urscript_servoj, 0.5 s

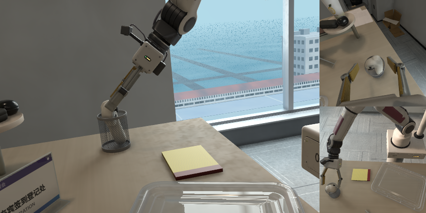R joints 63 40 103 -99 -34 -123, 440 -494 137, 68 -13 -72, -18 -98 1, 98. Camera 469 354 325, -17 -95 -25, -97 20 -10
servoj([1.1062, 0.6973, 1.8048, -1.7333, -0.5968, -2.1444])
rq_move(81)

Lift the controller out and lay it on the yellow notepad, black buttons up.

servoj([1.0862, 0.7369, 1.7801, -1.6832, -0.5829, -2.1822])
rq_move(157)
